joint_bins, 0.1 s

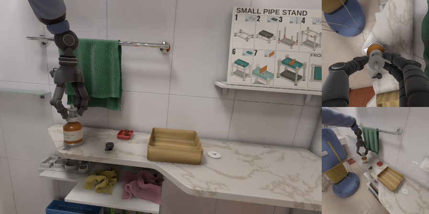R joints 123 -1 -94 115 -71 27 150, 475 235 138, 0 0 -100, 51 86 0, 35, tips 0 -29 176, 15 28 177, -15 29 178. Torso joints 447. Camera 702 -460 345, 17 95 -25, 98 -16 7

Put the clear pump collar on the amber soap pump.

128 128 128 128 128 128 128 65 128 128 128 128 128 128 128 128 128 128
